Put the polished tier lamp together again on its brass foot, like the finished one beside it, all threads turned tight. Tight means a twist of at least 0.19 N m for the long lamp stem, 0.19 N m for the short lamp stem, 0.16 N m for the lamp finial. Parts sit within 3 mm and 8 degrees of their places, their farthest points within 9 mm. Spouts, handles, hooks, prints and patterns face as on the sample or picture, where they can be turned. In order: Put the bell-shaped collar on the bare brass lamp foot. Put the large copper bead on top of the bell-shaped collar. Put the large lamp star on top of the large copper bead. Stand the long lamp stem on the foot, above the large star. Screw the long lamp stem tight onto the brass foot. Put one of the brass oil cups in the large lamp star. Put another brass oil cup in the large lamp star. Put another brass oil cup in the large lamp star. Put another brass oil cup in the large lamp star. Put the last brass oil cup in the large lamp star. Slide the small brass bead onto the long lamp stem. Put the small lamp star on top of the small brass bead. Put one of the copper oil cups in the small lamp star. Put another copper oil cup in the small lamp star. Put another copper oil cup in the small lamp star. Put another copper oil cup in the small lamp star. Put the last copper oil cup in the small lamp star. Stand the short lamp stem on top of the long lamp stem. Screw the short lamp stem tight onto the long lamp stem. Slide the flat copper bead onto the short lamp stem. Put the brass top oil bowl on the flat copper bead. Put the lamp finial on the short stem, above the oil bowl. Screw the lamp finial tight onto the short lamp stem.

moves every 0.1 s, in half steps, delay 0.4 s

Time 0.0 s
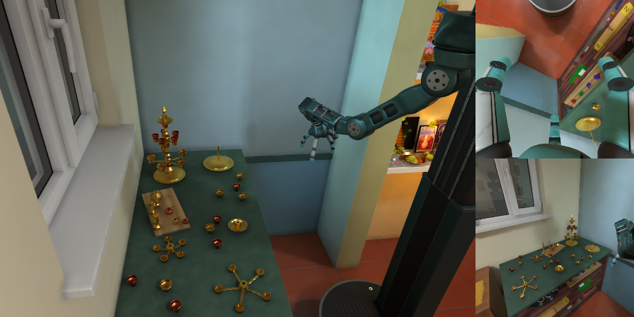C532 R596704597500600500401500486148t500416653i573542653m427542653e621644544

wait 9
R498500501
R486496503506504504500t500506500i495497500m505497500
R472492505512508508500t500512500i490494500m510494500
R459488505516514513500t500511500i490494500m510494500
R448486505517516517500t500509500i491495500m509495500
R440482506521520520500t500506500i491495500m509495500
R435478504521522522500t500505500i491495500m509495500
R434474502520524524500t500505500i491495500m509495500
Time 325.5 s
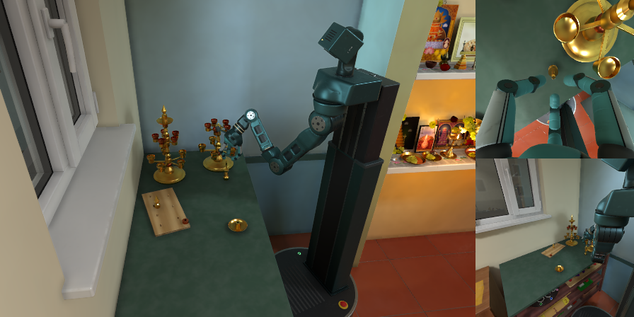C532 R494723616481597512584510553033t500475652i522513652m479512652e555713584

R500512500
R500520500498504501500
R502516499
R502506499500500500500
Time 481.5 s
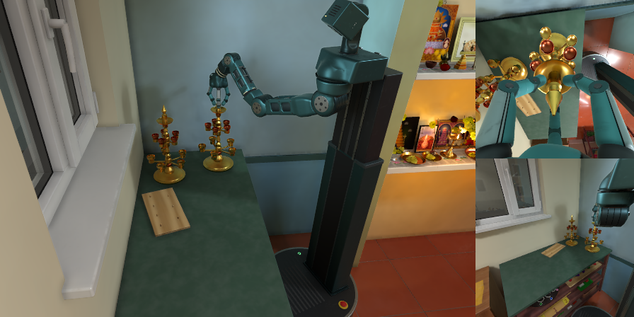C532 R479670653500600500589500454033t500474653i521512652m479512652e532652608

R498498501501398502500t500505500i496498500m504498500
R500498500499404503500t500505500
R499498498498430501500t500505500i496498500m504498500
Rt500505500i496498500m504498500
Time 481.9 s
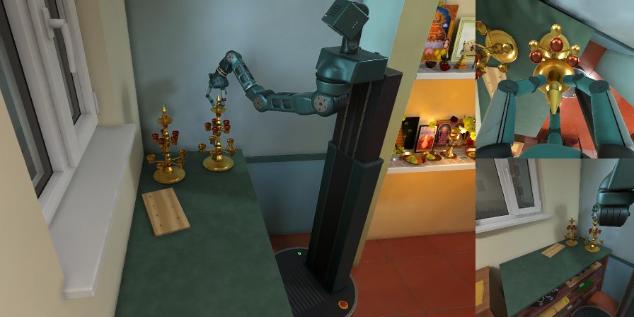C532 R479670653501600500600499510034t500474653i522512652m479512652e534648612

R500500500500514500500i496498500m504498500
R501502502500556500500t500502499i497498499m503498499
R501502502502584499500t500506497i493496496m507496496
R501502502502600499500t500509495i490494494m510494494
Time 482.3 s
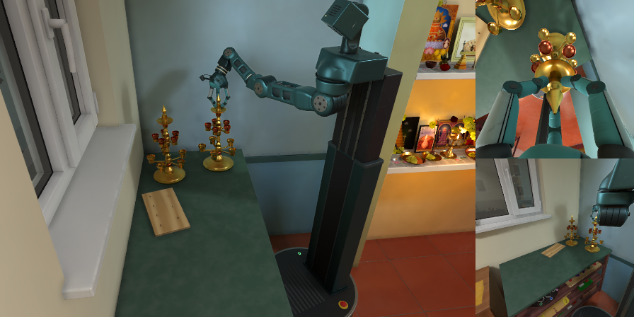C532 R479670653500600500578500563024t500480653i518510652m483510652e534632616

R502502499500606500500t500507497i493496496m507496496
R501500497500608500500t500501500i499499500m502499500
R500500500500600500500t500499500i502501501m499501501
R499500503502560499500t500499500i502501501m498501501
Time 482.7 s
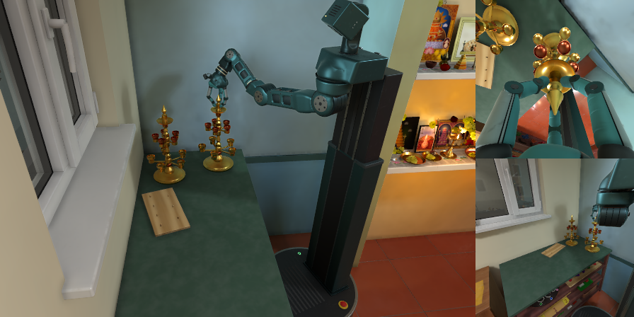C532 R479670653500600501597500525021t500481653i517510652m484509652e534641615

R501502502500508500500t500498500i502501500m497502500
R502500499500452500500t500498500i503502500m497502500
R502500499500412500500t500495500i505503500m495503500
R500498500500394500500i503502500
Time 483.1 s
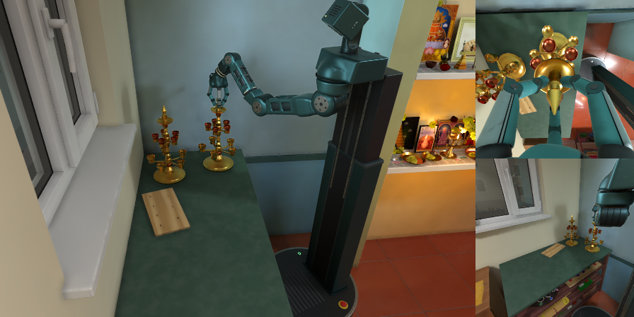C532 R479670653500600500590500456023t500479653i517510652m484509653e532651609

R500500500500392500500t500506499i496498500m504498500
R500498500501398502500t500507499i495497500m505497500
R500498500499408503500
R500498500498438501500t500500499i495497500m504498500
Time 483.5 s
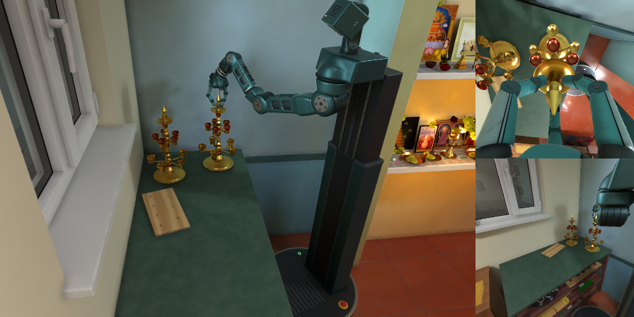C532 R479670653500600500600500494032t500476653i521512653m480512653e533650611

R502498499500476500500t500503499i496498498m504498498
R500500500500524500500t500506498i492496496m508495496
R500502500500564500500t500506498i494496496m506496496
R500500500500588500500t500506498i493496496m507496496
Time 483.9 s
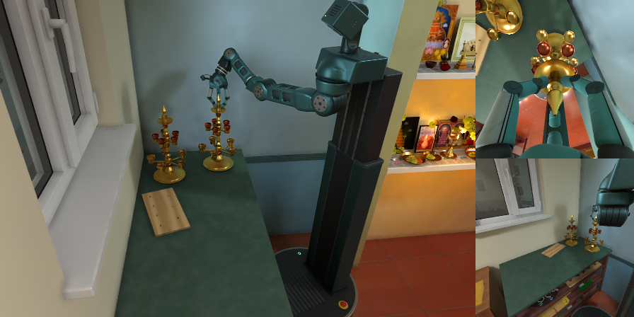C532 R479670653500600500580500559023t500480653i518510653m483510653e534636616

R501500502500600500500t500506497i492495496m508496496
R503500501500608500500t500504499i494497498m504497498
R501500497502610499500t500501500i499500500m501499500
R497500499502592499500t500500499i502501501m499500500
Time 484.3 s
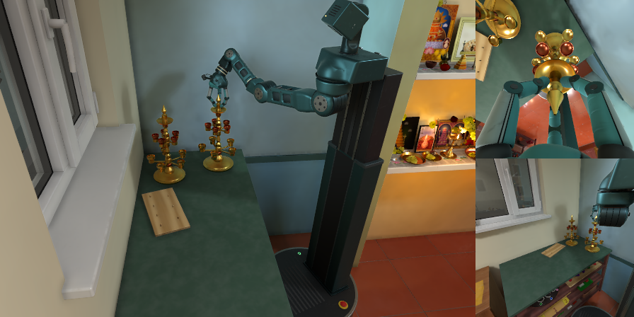C532 R479670653500600500592500539021t500481652i517510652m485509652e534638615

R499502503502550499500t500500499i502501500m498501500
R501502502500496500500t500499499i502501500m498501500
R503500501500442500500t500498500i503501500m497501500
R502498499500406500500t500496500i504502500m497502500
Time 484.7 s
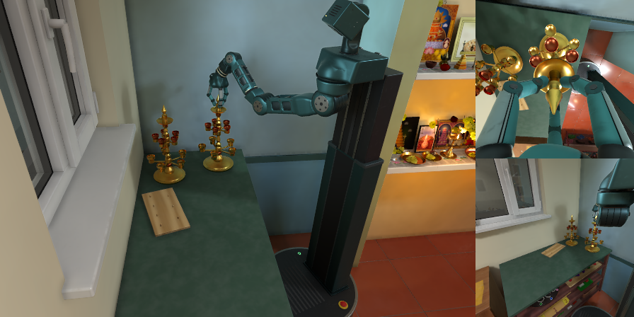C532 R479670653500600500594500465022t500480653i517510653m485509652e533651610

R502498499500392500500
R500500500500394500500t500504500i495497500m504498500
R500500500498402501500t500504500i495497500m504498500
R500498500498412501500t500504500
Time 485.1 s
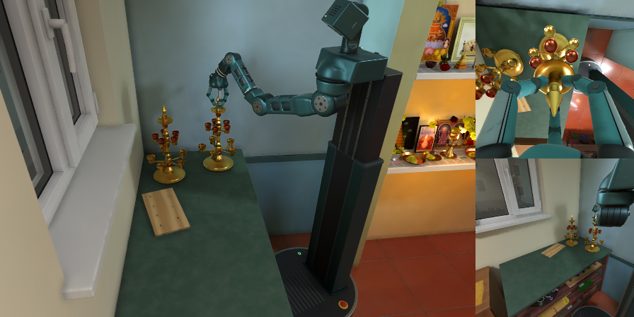C532 R479670653500600500598500479027t500478652i520511653m482510652e533651609

R500498500501446502500t500501500m501500500
R500498500501484502500t500503498i495497497m505497497
R500500500500532500500t500507497i491495495m509495495
R500500500500570500500i491495495
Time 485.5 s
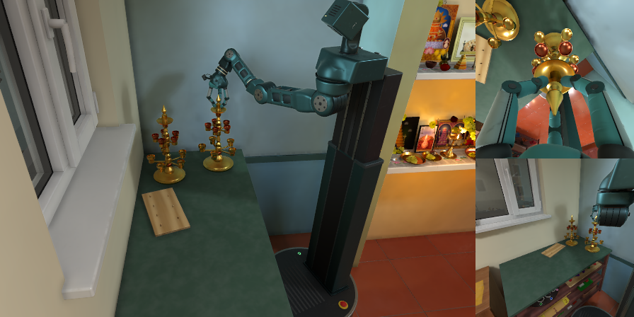C532 R479670653500600500587500550024t500479652i518510653m483510652e534639615

R500500500500592500500i491495496m509495496
R500500500500602500500
R502500499500606500500t500503499i495497498m505497498
R499500498500610500500t500501500i501501500m500500499
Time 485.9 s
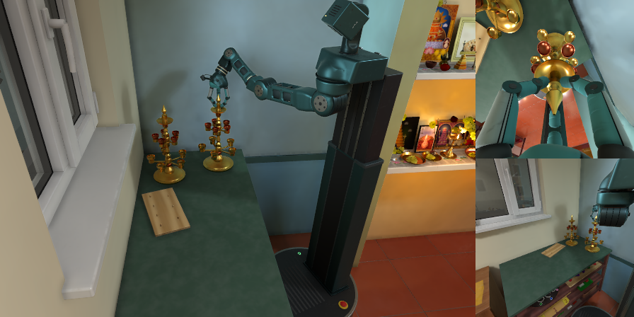C532 R479670653500600500586500550021t500480652i516509652m484509652e534635616

R497500499502586499500t500500499i502501500m499501500
Rt500500499i502501500m498501500
Rt500499499i502501500m498501500
Rt500497500i502501500m497502500
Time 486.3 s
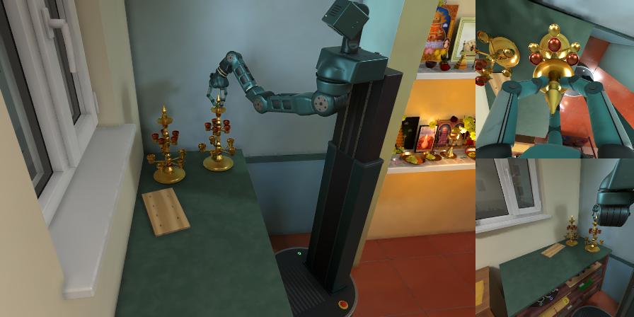C532 R479670653500600500598500480021t500479652i515509652m485509651e534649611

R502500499500498500500t500498500i502501500
Ri502501500m498501500
Rt500499500i502501500m498501500
Rt500499501m498501501
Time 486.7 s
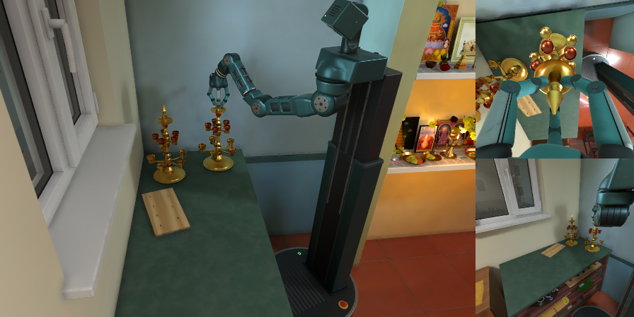C532 R479670653500600500589500454025t500478652i518511652m483510651e532652608

Rm498501501
Rt500499501
hold
R499500498500476500500
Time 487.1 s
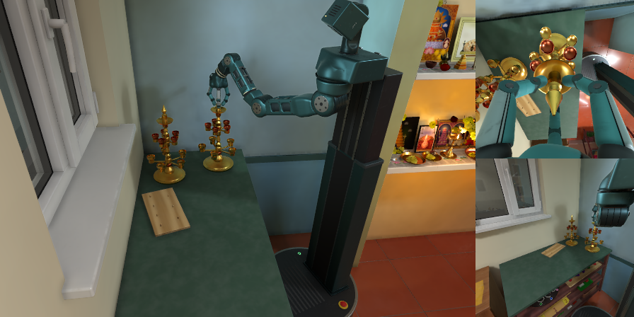C532 R479670653500600500589500454031t500476652i521512652m480512652e532652608

R500500500500434500500
R501500502500404500500
R501498502500394500500
R500498500498396501500t500506500i496498500m504498500
R500498500498402501500
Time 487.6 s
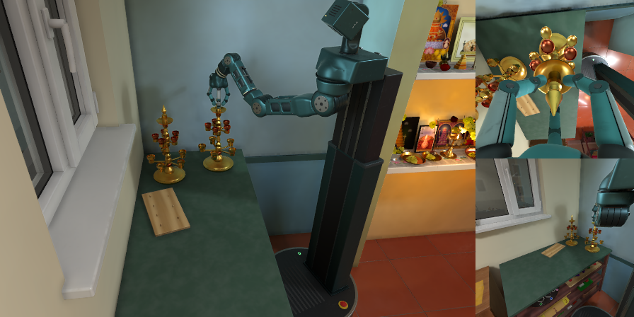C532 R479670653500600500592500460033t500475653i521512652m479512652e532652608

R500498500499416503500t500506500m504498500
R500498500501450502500t500500499i496498500m504498500
R503498501500482500500i496498500m504498500
R503502501500500500500t500509496i492496496m508495496
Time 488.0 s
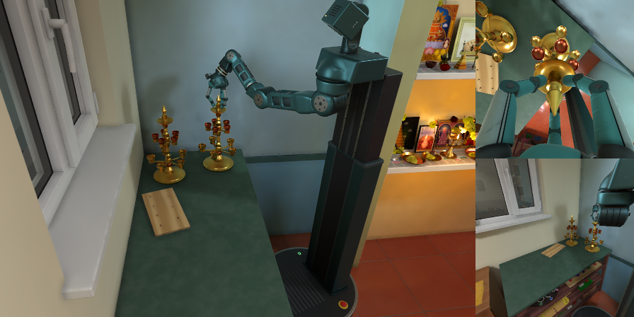C532 R479670653501600500595499530031t500476653i521512652m479512652e534643614

R501504502500506500500t500521491i478487486m522487486
R500506500500516500500t500531483i467481473m533481473
R500508500500528500500t500525487i472484480m528484480
R501508502500548500500i472484480m528484480
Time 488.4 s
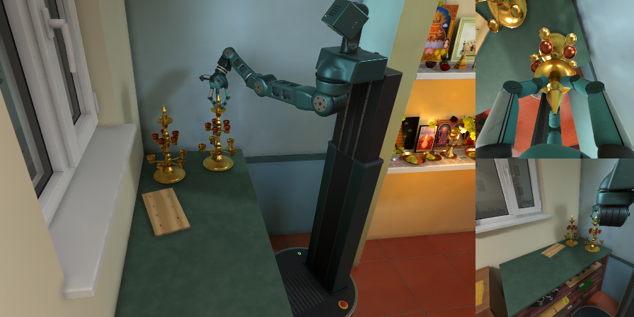C532 R479670653500600500576500565023t500479652i517510653m483510653e534631616

R501508502499564498500t500526485i469482477m530483478
R501508502499570498500t500528483i467481474m532482475
R501506502499566498500i468482475m531483476
R501506504500544500500t500527484i469482477m530483477
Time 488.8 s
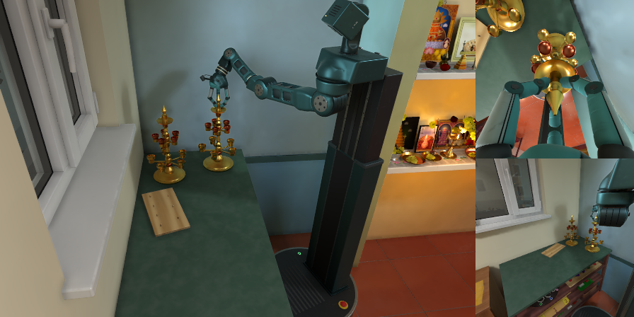C532 R479670653499600500583501556018t500483652i516509651m486508651e534635616

Rm530484477
hold
hold
hold
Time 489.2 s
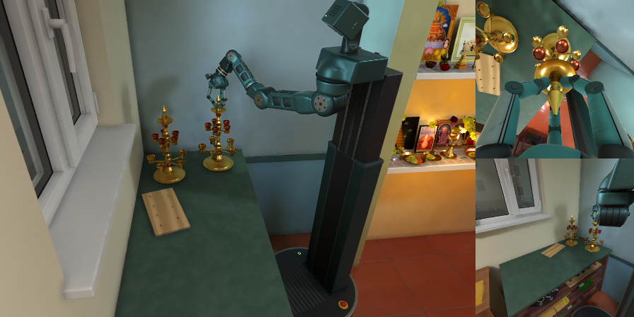C532 R479670653499600500599501516018t500483652i516509651m486508651e534646613

R501502504t500519490i477487486m522488486
R501496504t500506498i493496497m507496497
R501496504499504498500t500499500i501500500m499500500
Rt500499500
Rt500498499i501500499m499501499
Rt500498499i501501499m499501499
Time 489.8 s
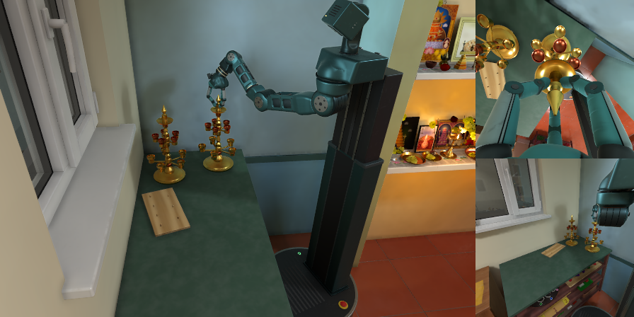C532 R479670653499600500600501509018t500483652i516509651m486508651e534647613

Rt500494500i505503500m494503500
Rt500489500i509505501m489506500
Rm490506501
Rm494504501
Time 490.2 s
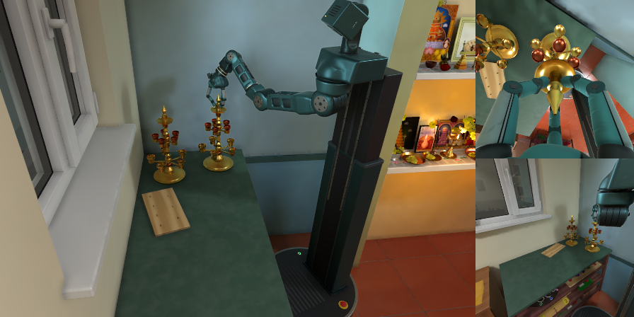C532 R479670653500600500600500508023t500480652i518510652m484509652e534646613

R501496497i503502500
R501482497t500494500i506504500m494503500
R500464500t500489501i511506500m490506500
R500442500t500489501
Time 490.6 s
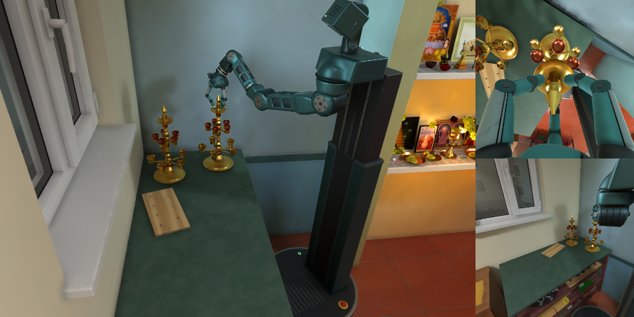C532 R479670654500600500600500507042t500470652i525514652m475514652e534646613

R499428498
R500430494
R499442486
R494456464
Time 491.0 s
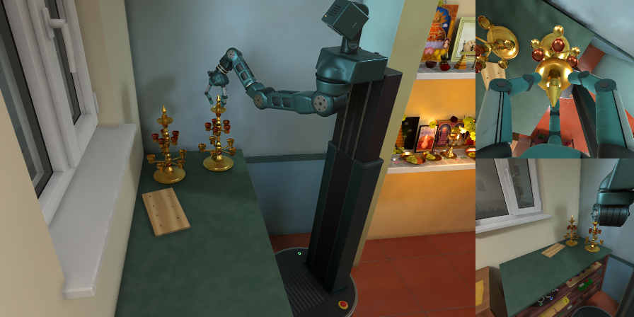C532 R479666653500600500600500507056t500463652i531518652m469518652e534644613

R488464442
R486474432
R490482435
R494494451
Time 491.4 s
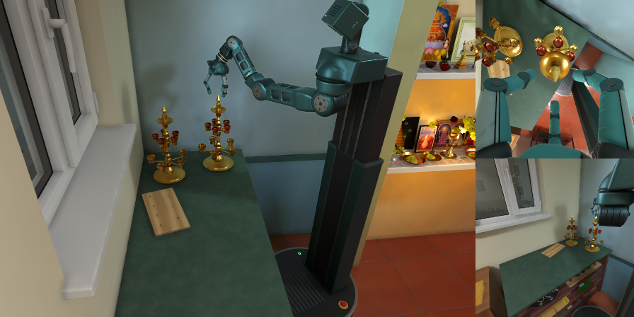C532 R479652652500600500600500507070t500457653i537522652m463521652e532634614

R497502471
R498504488
hold
hold
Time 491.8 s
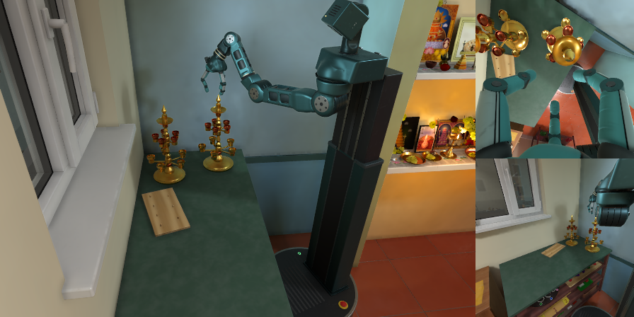C532 R477646639499600500600501507070t500456653i537522652m463521652e527637610

hold
hold
hold
hold
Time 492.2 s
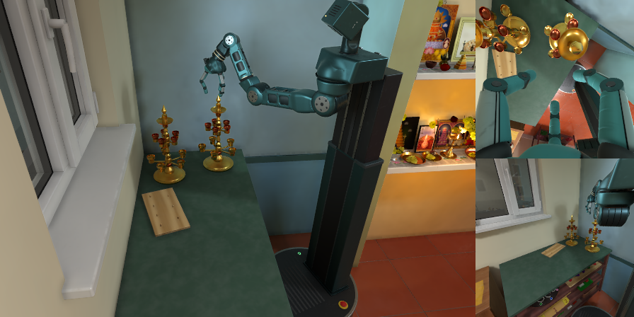C532 R476646636500600500600500507070t500456653i537522652m463521652e526638608

hold
hold
hold
hold
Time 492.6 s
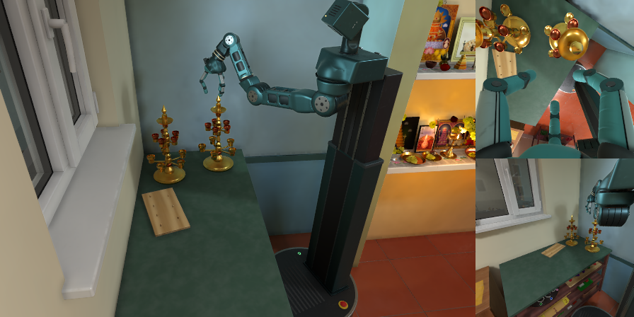C532 R476646636500600500600500507070t500456653i537522652m463521652e526638608

hold
hold
hold
hold
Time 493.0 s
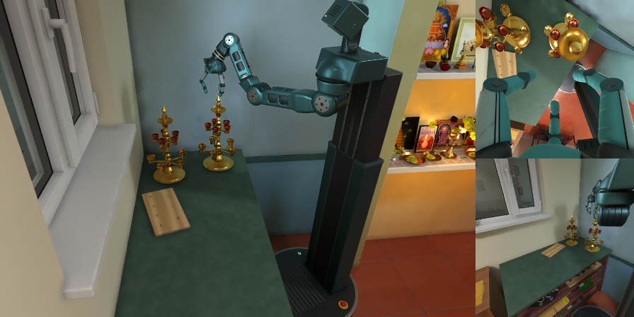C532 R476646636500600500600500507070t500456653i537522652m463521652e526638608

done
